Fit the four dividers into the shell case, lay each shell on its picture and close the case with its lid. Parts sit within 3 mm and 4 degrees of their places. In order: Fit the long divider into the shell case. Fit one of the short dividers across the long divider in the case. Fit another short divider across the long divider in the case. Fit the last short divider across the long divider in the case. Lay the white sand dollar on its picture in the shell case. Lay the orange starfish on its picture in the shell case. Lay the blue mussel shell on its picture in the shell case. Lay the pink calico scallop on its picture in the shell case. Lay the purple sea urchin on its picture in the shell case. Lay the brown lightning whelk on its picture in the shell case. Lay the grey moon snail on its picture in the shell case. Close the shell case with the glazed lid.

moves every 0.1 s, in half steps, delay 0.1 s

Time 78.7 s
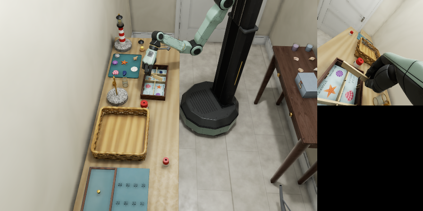C552 R484844587486598485470482406000t520546648i530565650m509565650r487552567e566834649

R501544464512474484500
R503552468512476486500
R502552480509486491500
R501544491
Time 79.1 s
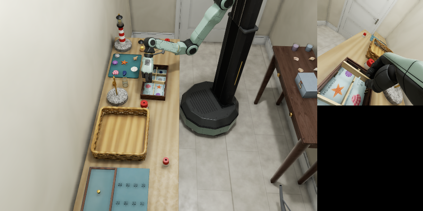C552 R485855580500600494487494401000t520546648i530565650m509565650r487552567e559829644

R500526500
hold
hold
hold
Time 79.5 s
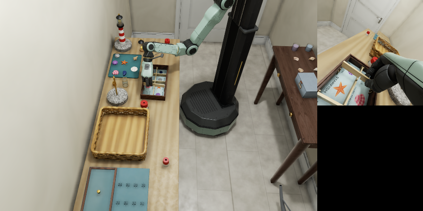C552 R485859580501600494487494401000t520546648i530565650m509565650r487552567e559830645

R500502500
hold
hold
hold
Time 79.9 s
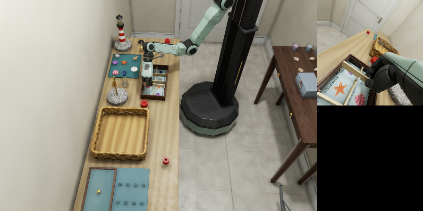C552 R485860580501600494487494401000t520546648i530565650m509565650r487552567e560830645

R502504501498496499500
R503506502497494498500
R502504501
hold
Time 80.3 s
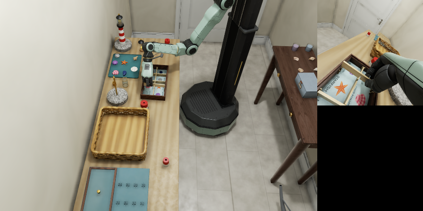C552 R485860580502600492490493401000t520546648i530565650m509565650r487552567e559830645

R501502498
hold
hold
hold
R500500500500500503500
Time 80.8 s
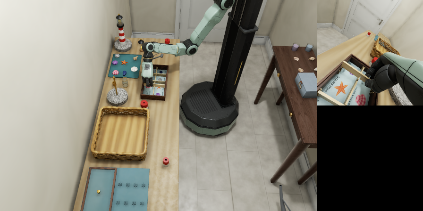C552 R485861580502600492490493401000t520546648i530565650m509565650r487552567e559830645

R500502500
R500506500500500500500
R498510499501498496500
R497514500499498494500
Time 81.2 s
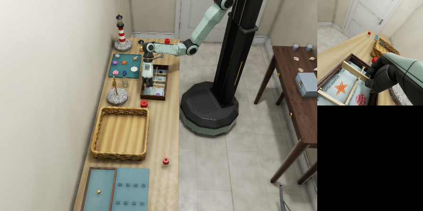C552 R485862580502600493490493401000t520546648i530565650m509565650r487552567e559830645

R497516500499500494500
R496510502
R494502501
hold
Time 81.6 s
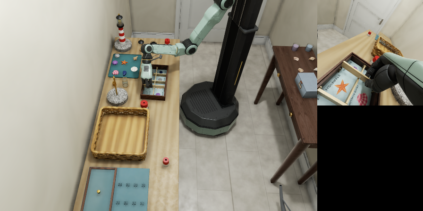C552 R484864580505600493490493401000t520546648i530565650m509565650r487552567e558829645

R498502499500500503500
R500504500501500506500
R502506501500500507500
R503512500501500506500
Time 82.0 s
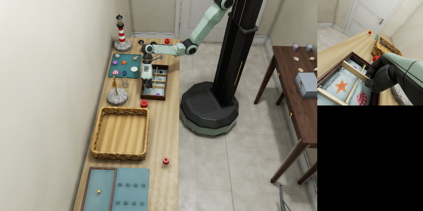C552 R484865580501600493490493401000t520546648i530565650m509565650r487552567e559830645

R503516500501500506500
R503512500
hold
hold
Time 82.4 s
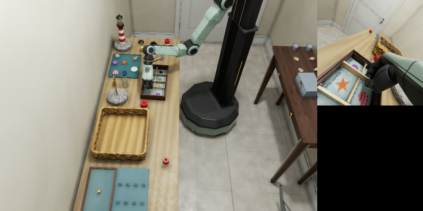C552 R485867580499600493491493401000t520546648i530565650m509565650r487552567e561831645

R500512500
R500522500
R502524501
R502518501
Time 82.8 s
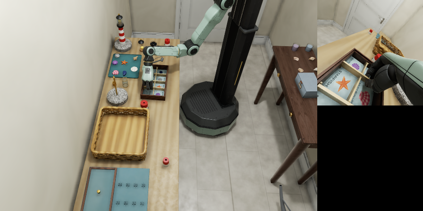C552 R485870580499600493491493401000t520546648i530565650m509565650r487552567e562832646

R500512500
R500508500
hold
hold
R500510500
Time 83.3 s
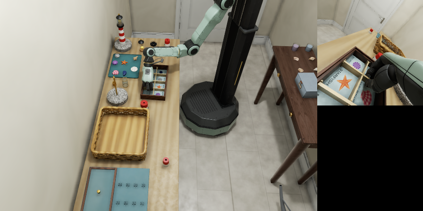C552 R485872580499600493491493401000t520546648i530565650m509565650r487552567e562832646

R500516500
hold
hold
R503510500
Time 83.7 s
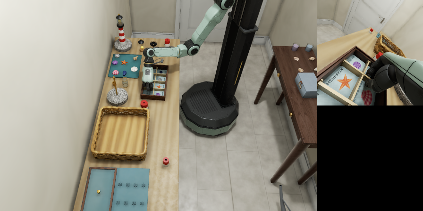C552 R485873580499600493491493401000t520546648i530565650m509565650r487552567e562832646

hold
Rt500509497i500495498m499496498
Rt500503499i500498499m500499499
Rt500499500i500501500m500501500
hold
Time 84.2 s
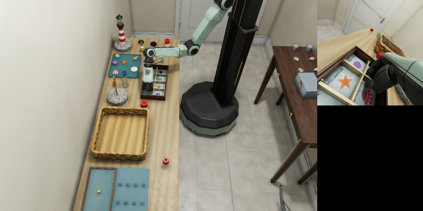C552 R485874580499600493491493401002t519545649i531566650m509566650r487552567e563832646

Rt501499500i499501500m500501500
Ri499501500m500501500
Rt501497500i500503500m500503500
Rt501492500i500508500m500507500r500498504
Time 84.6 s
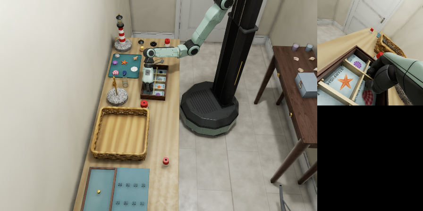C552 R485874580499600493491493401005t519544648i530569650m509569650r487552567e563832646

Rt501491501i500506500r500497507
R500502500t500490501i500504500r500497508
R499498502t500491501m499501500r500499507
R499482502t500492501r500500505
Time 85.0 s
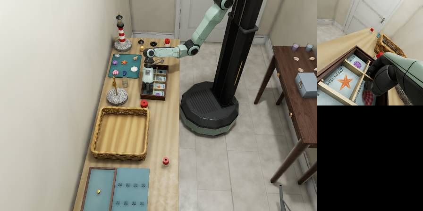C552 R485874580499600493491493401018t520537648i530574650m509574650r487549576e562832646

R500464500t500495501r500500504
R500456500t500503500
R500460500t500506500
R500476500500500500500
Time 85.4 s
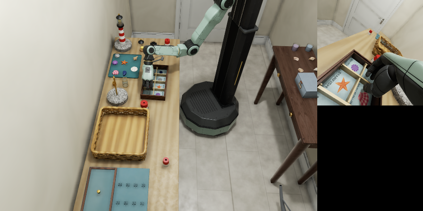C552 R485865580499600493491493401019t520535649i530574650m508574650r487549580e561831645

R500492500
R500500500
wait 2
Rt499495501i500507502m500496497
Rt499480503i498524504m499483483
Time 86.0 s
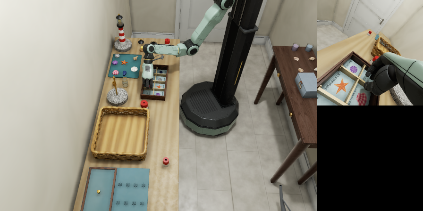C552 R485864580499600493491493401018t520537649i530576651m508573649r487549580e561831645

Rt499463502i494539501m499479462
Rt500459498i494539496m499487452
Rt501469495i494526494m501497462
Ri495513496m501500480
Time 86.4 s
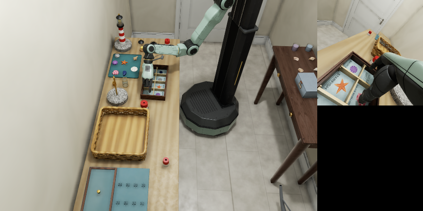C552 R485864580499600493491493401077t519491648i523623649m507553594r487549580e561831645

hold
Ri498501500
Rt500499500m500500499
R498498503t500508502i499492502
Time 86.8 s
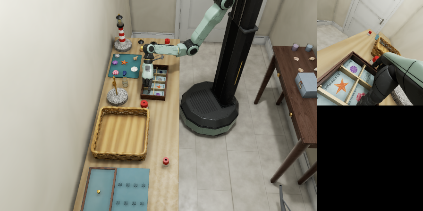C552 R485864580499600493491493401082t520487647i520625649m508552590r487549580e561831645

R489492519499504504500t499512502i499489502
R478484538497506508500t500514501i500489501
R466476559496508509500t500512500i500495499
R457472575497510510500t500510500i500497498
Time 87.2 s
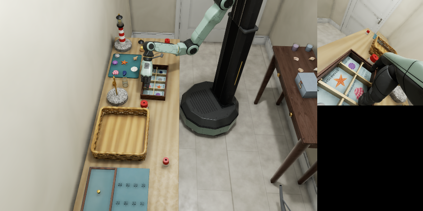C552 R479860590492599491486490402058t520504649i520610651m508552590r487549580e561832649

R452474581497512510500t500508499i500496499
R451480583499512509500t500509494i500493499
R449488582501512506500t501510487i500491496
R447496582503512502500t501508486i500490490
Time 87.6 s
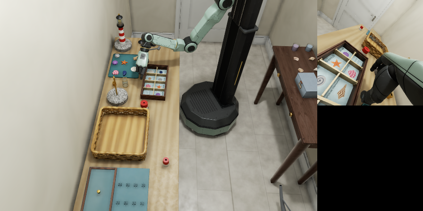C552 R467856609486599491477488403039t520517640i520600647m508552590r487549580e558831656

R445504584504512498500
R447510582506512492500i500496491
R448518581508510489500t499500499i501497493
R447528578508510486500i501498496
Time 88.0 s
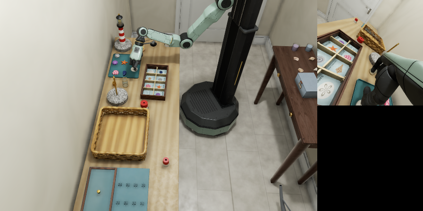C552 R457858625491599496470493405034t521520633i520593636m508552590r487549580e549826662

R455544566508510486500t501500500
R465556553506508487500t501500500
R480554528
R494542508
